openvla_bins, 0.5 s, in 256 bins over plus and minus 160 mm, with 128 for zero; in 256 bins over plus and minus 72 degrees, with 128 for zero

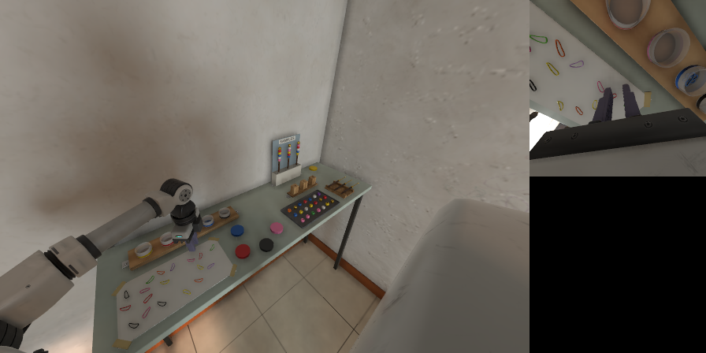R -247 235 610, 0 86 51, -1 -51 86, 19. Base. Camera 550, 0 -86 -51

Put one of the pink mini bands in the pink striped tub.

126 149 113 128 119 123 44 128 128 128
